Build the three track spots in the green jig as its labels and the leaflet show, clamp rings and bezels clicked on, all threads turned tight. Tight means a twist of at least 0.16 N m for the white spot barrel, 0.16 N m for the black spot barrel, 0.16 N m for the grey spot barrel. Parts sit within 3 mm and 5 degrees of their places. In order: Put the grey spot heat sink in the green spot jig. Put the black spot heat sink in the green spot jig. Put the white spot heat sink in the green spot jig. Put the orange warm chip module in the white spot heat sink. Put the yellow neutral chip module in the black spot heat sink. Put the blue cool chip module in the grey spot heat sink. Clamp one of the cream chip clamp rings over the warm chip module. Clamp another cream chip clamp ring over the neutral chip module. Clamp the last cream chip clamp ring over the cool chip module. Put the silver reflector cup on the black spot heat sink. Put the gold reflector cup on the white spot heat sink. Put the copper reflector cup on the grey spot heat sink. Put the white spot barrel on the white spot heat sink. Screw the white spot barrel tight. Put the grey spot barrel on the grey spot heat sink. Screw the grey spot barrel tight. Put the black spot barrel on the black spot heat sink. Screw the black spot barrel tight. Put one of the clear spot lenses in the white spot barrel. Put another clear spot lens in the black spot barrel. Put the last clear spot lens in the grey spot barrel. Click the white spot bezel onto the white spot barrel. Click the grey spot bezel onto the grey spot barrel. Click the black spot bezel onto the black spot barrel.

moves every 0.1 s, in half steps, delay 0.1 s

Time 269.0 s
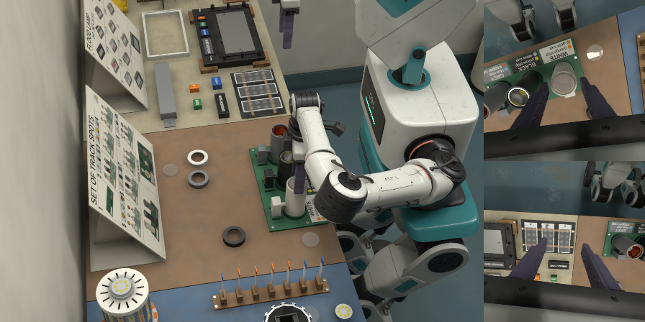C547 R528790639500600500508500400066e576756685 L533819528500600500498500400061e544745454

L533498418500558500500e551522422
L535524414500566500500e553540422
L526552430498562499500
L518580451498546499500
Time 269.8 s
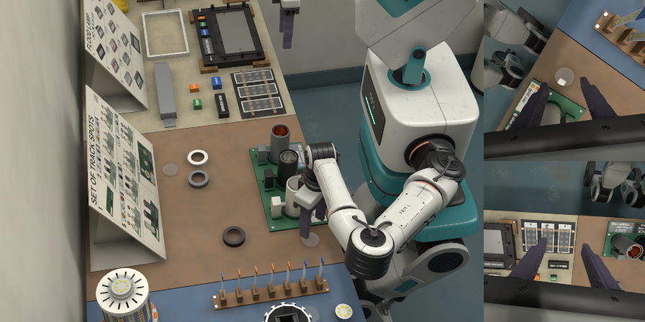C547 R528789638500600500508500400066e576756685 L541841505501600500437500422061e557761433

L501536498499502502500
L500514500
hold
hold
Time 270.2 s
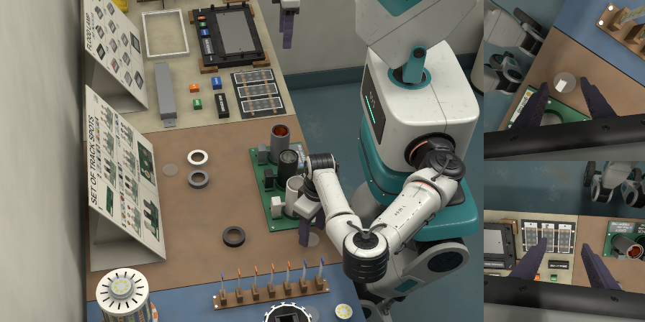C547 R528790639500600500508500400066e577756685 L541847505500600500436500424061e556765433

hold
L500500500
L500506500
L500516500
L498520499
L498520499
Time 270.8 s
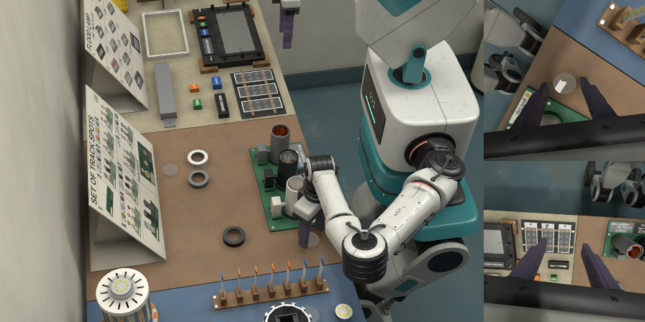C547 R528790639500600500508500400066e577756685 L541849505500600500436500423061e556765433

L500516500
L502510501
L500504500
hold
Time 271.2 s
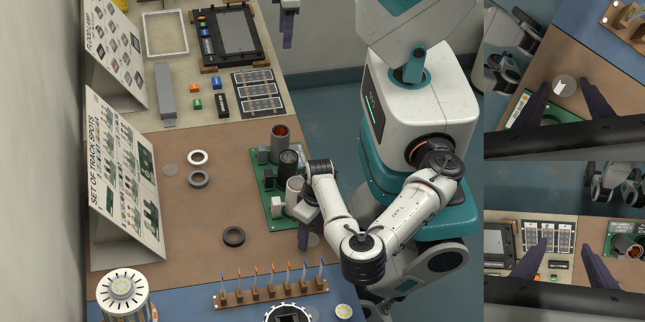C547 R528790639500600500508500400066e577756685 L541852505500600500436500423061e555767433

hold
L500500500500500500481
hold
hold
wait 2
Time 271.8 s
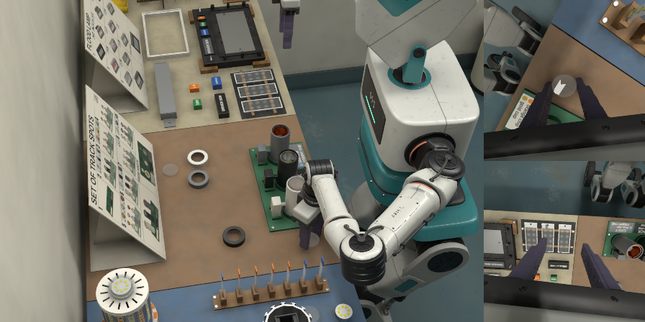C547 R528790639500600500508500400066e577756685 L541852505500600500436500423045e555767433

hold
L500478500
L499454502
L498430504
L499414506
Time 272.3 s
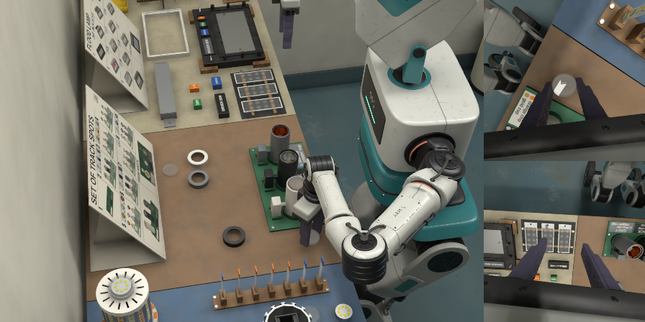C547 R528790638500600500508500400066e577756685 L541847505500600500436500423045e556765433

L496404512e505448507
L495402520e498446517
L491404531e488448528
L489410544e478448538
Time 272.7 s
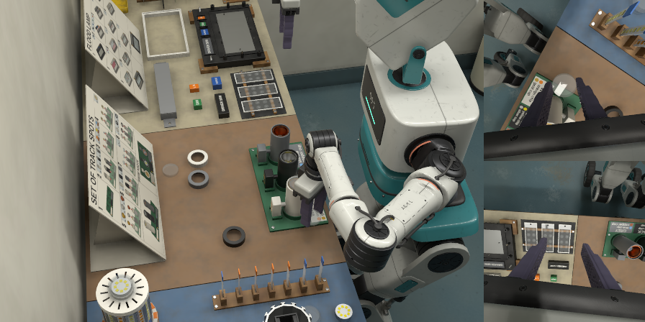C547 R528790639500600500508500400066e576756685 L540825509499600500436500423045e556752436

L483424561e465452556
L479442577e457456572
L474468590e450466585
L473490596e450480589
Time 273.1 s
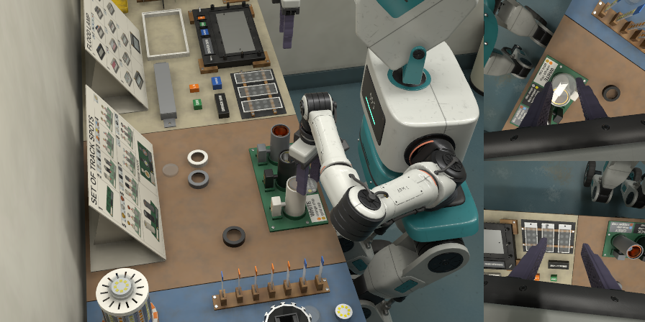C547 R528790638500600500508500400066e576756685 L537811520500600499436500423045e550744447

L472506600e453490593
L472516600e458498591
L473522594e465506587
L475528584e472512578
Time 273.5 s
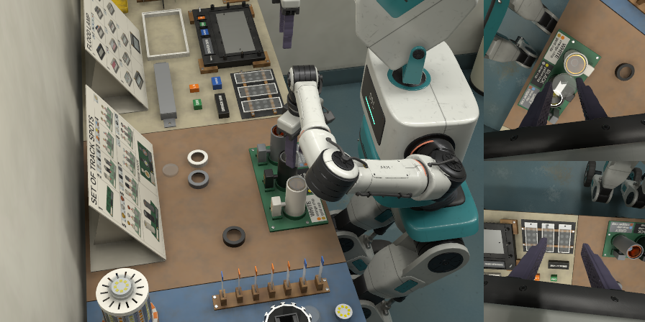C547 R528789639500600500508500400066e576756685 L531811541500600499436500423045e539741467

L484534553e483514547
L494536521
L496524503
hold
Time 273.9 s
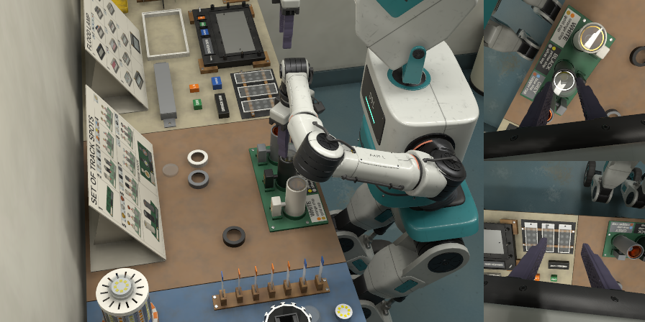C547 R528790639500600500508500400066e576756685 L528817553500600499436500423045e535744479

L500502500
hold
hold
hold
L498508499
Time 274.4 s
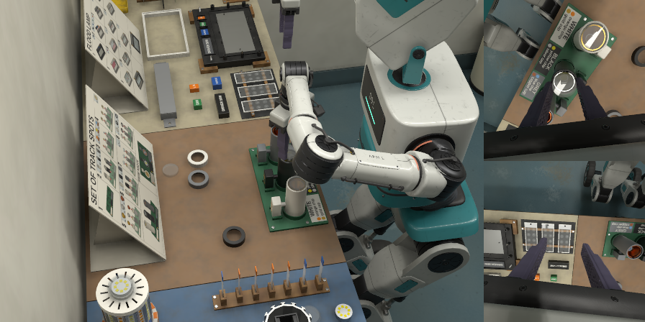C547 R528790639500600500508500400066e576756685 L528818553500600500436500423045e535744479

L498516499
L500516500
L500512500
L500510500
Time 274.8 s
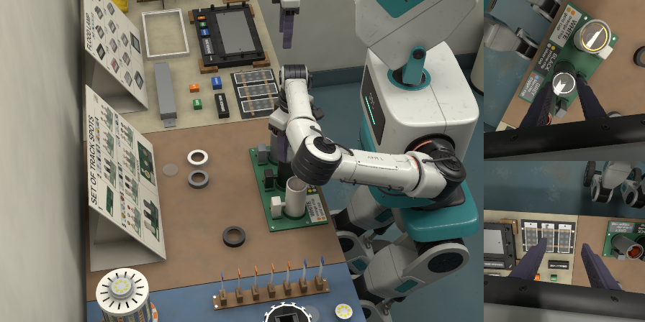C547 R528790639500600500508500400066e576756685 L528821553500600500436500423045e534746479

hold
L500502500
hold
hold
R486508488500500500495 L500500500501500498512
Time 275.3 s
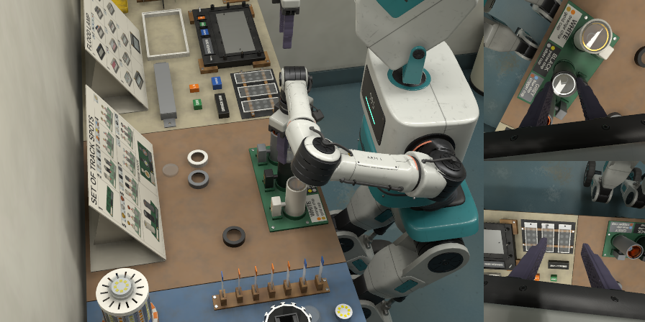C547 R528790639500600500508500400066e576756685 L528822553500600500436500423045e534746479

R469518473 L501498498
R450530457499500502500 L500482491500498500500
R435538447500502504500 L504466479
R427542441499502506500 L508458448500492500500
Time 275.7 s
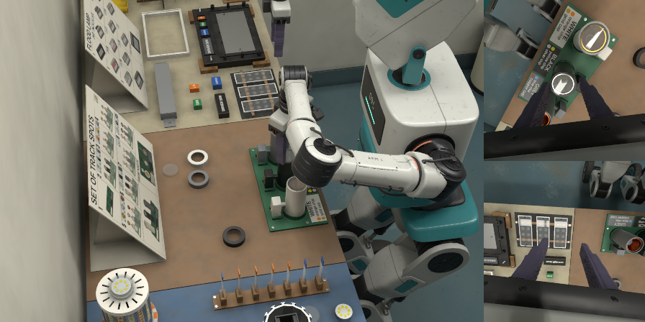C547 R520794632499600500508500400061e572753683 L528820552500600500436500423057e534746478

R425544435499502506500e445466463 L513458417500486500500
R423544434498502508500e443468458 L516462398500480500500
R423544434498502508500 L518466395500478500500
R423546436498504508500 L519470393498476499500e561492403
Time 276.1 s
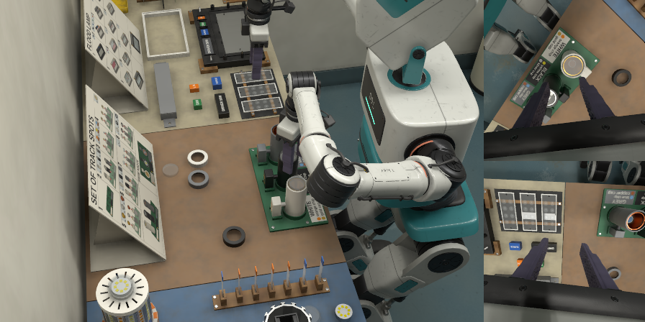C547 R502805616495600500506500400061e555744672 L531810531499600501447500415057e544742456

R423546436498504508500 L517472392499472497500e568498406
R423544436499502511500 L518470390499470497500e572508411
R423544436499502511500 L518470390498470499500e577512418
R423544436498504508500 L519472391498470499500e583516425
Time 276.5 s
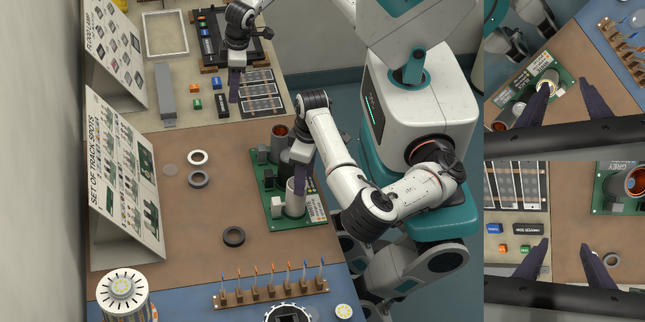C547 R488814604491600500505501400061e545743663 L534805511500600501464501407057e556743441

R421544435498504508500 L519472393498470499500
R421544435499502511500 L518470390498470499500
R423542436499502511500 L518470390498472499500
R423542436498502508500 L518470390499474497500
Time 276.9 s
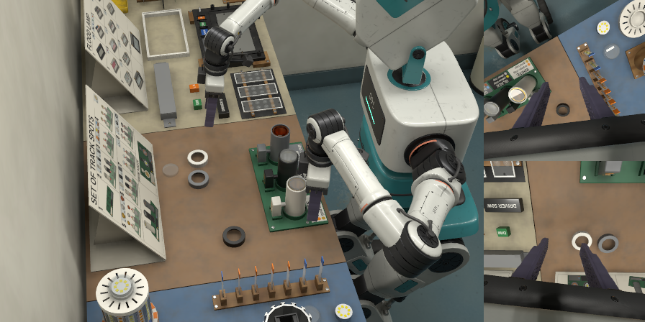C547 R469825589485599500502500400061e529747643 L539797484499600501488501401057e579750423

R423544436498502508500 L517472392497474496500e573530467
R423548436499502506500 L516472394496476498500
R424548437499502506500 L516472398497480501500e558526482
R427550441499502506500 L512480419498488499500e552506490
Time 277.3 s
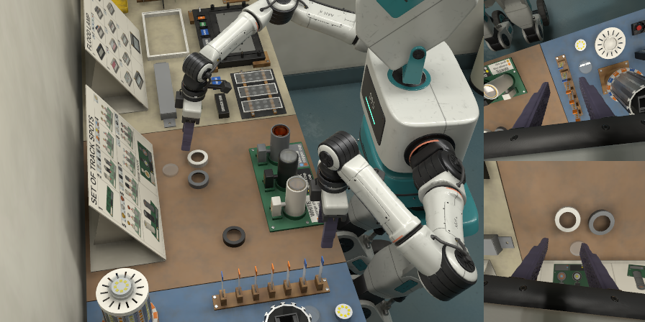C547 R455834577483598500501500400061e522754629 L542792464500600501504501400057e590756418

R437552448499502506500 L508486444498492499500e539490498
R460550468 L504492471e522490500
R482540486500500504500
R492522498
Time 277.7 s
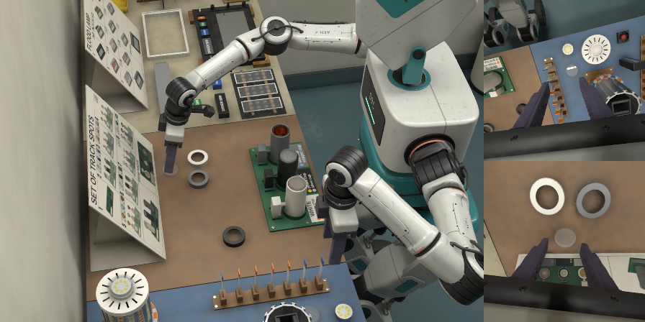C547 R444845567480598500500500400061e518765610 L544790454500600501509501400057e600757416

hold
hold
R500500500
R500502500
R500510500
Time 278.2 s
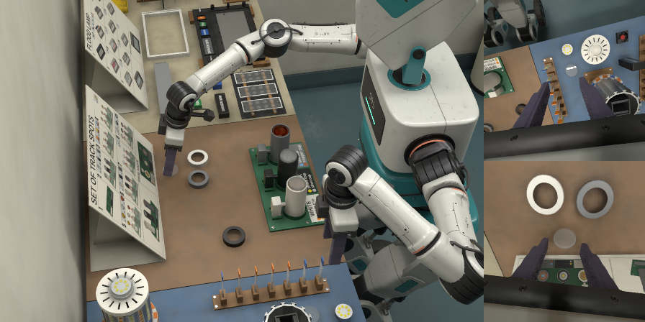C547 R444846567479598500500500400061e518767610 L544790454500600500509500400057e600756416

R502518501
R500522500
R500520500
R500512500
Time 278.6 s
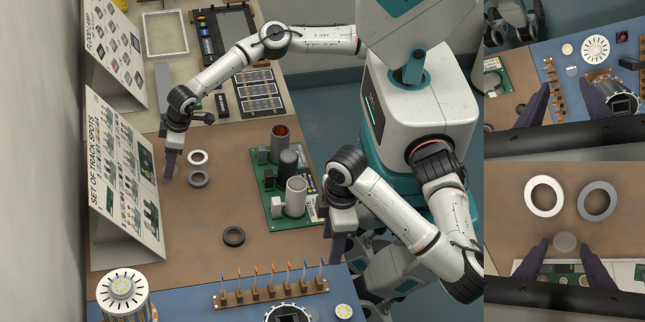C547 R444851567479598500500500400061e518769610 L544790454500600500509500400057e600756416

R500506500
hold
hold
R500500500500500500481
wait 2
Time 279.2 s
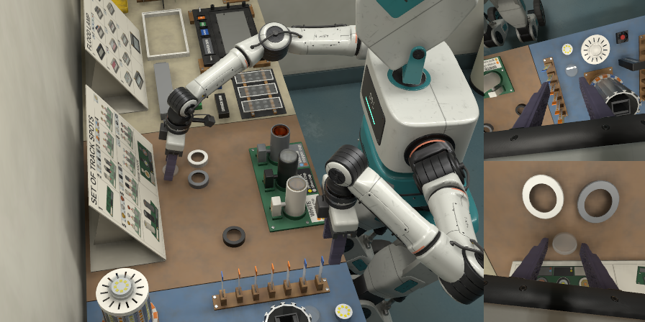C547 R444851567479598500500500400061e518770610 L544790454500600500509500400057e600756416

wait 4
R500500500500500500497
hold
hold
R508482502
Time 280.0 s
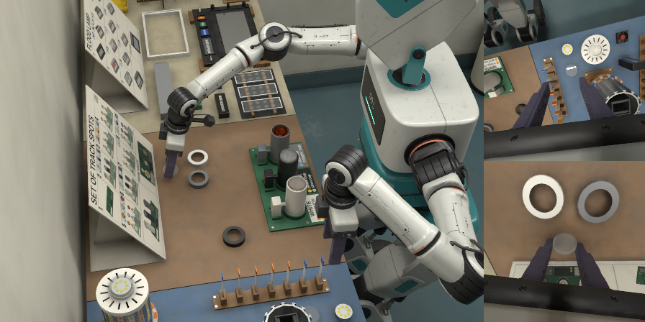C547 R444851567479598500500500400044e518770610 L544790454500600500509500400057e600756416

R519464503
R546450506 L500498500
R578448510e515430573
R594448514e523426574
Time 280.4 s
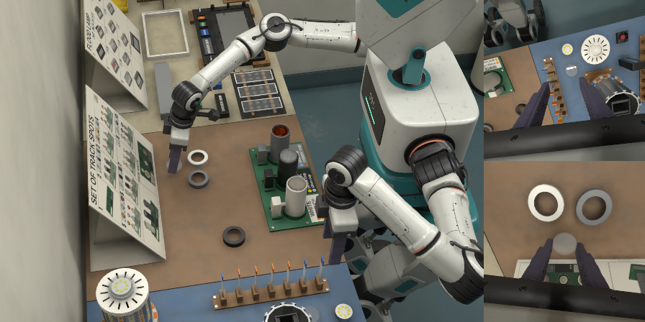C547 R449845568479598500500500400044e519763616 L544790454500600501509501400057e599756416

R598452514e527434565
R600454515
R603456514
R603456514
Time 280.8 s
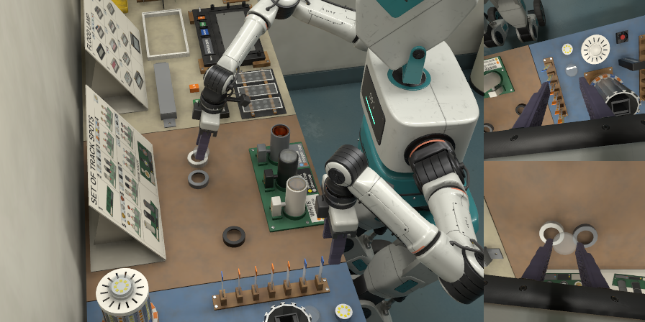C547 R469834571478598500500500400044e525748631 L544789454500600501509501400057e599756416

R603456514
R603456514e538458540
R601456513e538458535
R600456515e539464533
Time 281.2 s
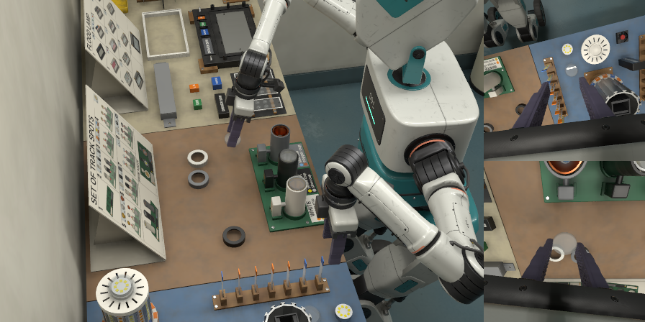C547 R492825574478598499500499400044e532739642 L544790454500600501509501400057e599756416

R603458514e538470531
R603466514e537474528
R595476512e531476523
R563500509
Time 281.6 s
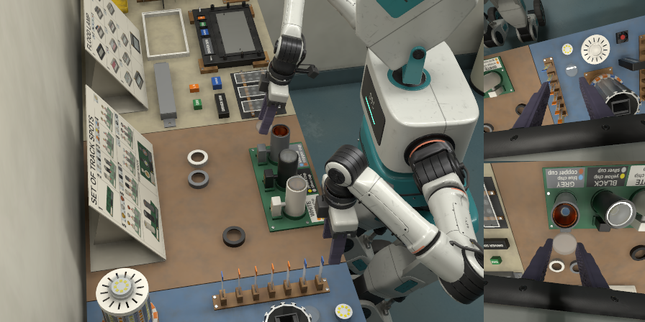C547 R516815577478598500500499400044e543731650 L544789454500600500509501400057e599756416

R529520504
R511520501
R503508499
hold
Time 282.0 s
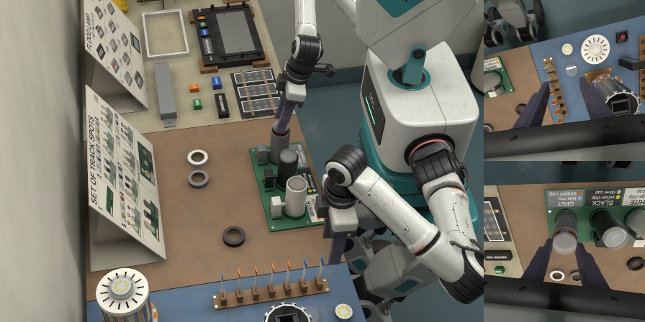C547 R523818578479598500500500400044e542731650 L544790454500600500509500400057e599756416

hold
R500508500
R500516500
R500518500
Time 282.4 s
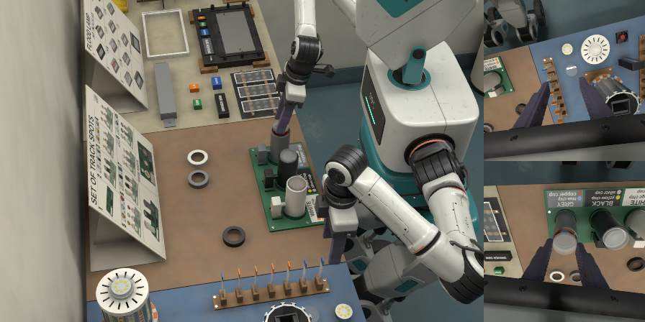C547 R522818578479598500500500400044e542732650 L544789454500600500509500400057e599756416

R500514500
R500508500
R500504500
R500502500
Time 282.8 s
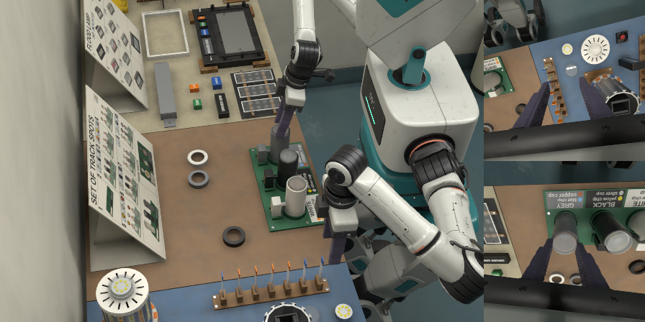C547 R522821578479598500500500400044e541733650 L544789454500600500509500400057e599756416

hold
hold
R500502500500500500513
hold
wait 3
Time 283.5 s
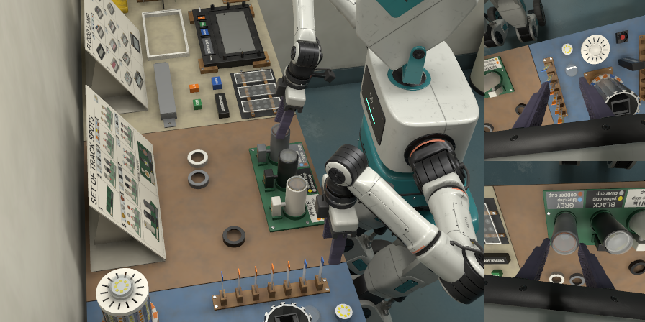C547 R523822578479598500500500400057e541733650 L544789454500600500509500400057e599756416

hold
R496492500500502500517
R489480499
R467480499499508497500
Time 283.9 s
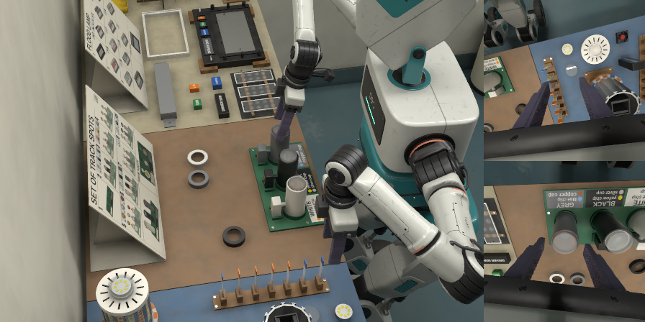C547 R521820578479598500499500400074e541732650 L544789454500600500509500400057e599756416

R434498502500518496500e488508489
R411516502499526493500e475516478
R405524501498530490500e468522470
R410528501498534490500e467524468
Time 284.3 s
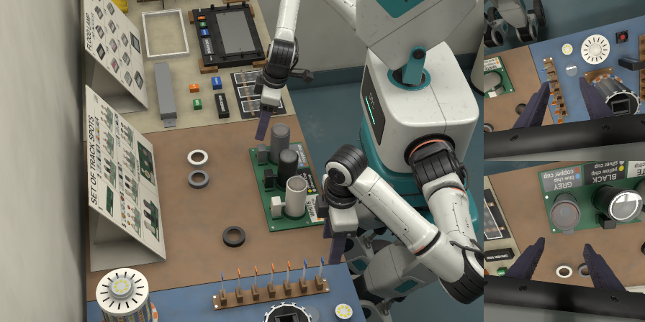C547 R505822578485599503481500402074e536736646 L544789454500600500509500400057e599756416

R414528501497536492500
R415528499497534492500
R415530499496534491500
R412534500495534493500
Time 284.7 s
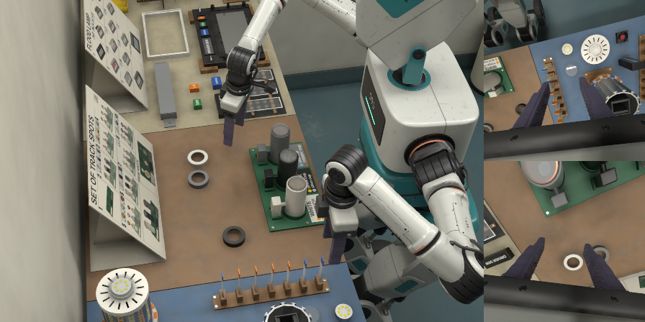C547 R488827578493600504460500409074e531741640 L544789454500600500509500400057e599756416

R409538499494534495500
R411548498496530496500
R420558498497522496500
R442558500498514499500e479546458
